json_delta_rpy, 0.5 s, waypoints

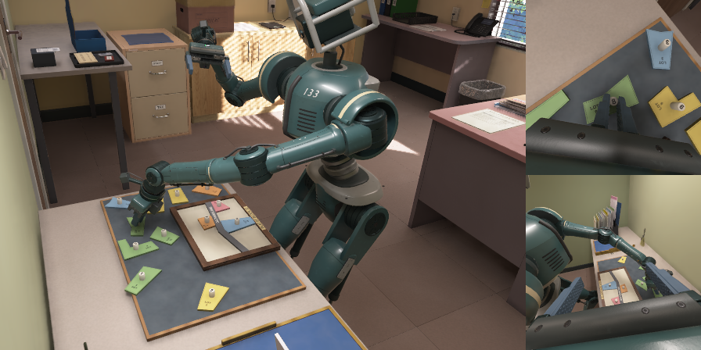R 296 -256 434, 21 91 -35, 97 -17 15, 110. L 587 -123 37, 30 -35 -89, -76 -65 0, 13. Base. Camera 787 1065 838, -41 -78 -48, -89 45 4

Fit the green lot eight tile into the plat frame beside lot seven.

{"left": {"position": {"x": -6.3, "y": 0.9, "z": 36.7}, "rotation": {"roll": -0.2, "pitch": -0.1, "yaw": 0.3}, "grip": 0.06}, "base": {"forward": -0.2, "left": 0.2, "turn_left": 0.0}}
